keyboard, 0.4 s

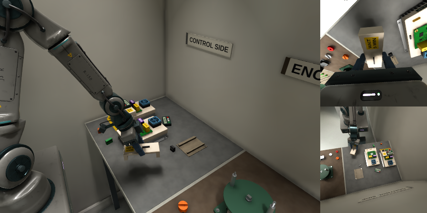R -85 540 565, 37 93 4, -11 0 99, 51. Camera 670, -1 53 85, 100 2 0

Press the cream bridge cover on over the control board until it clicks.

> a5 r12 w29 q16 x10
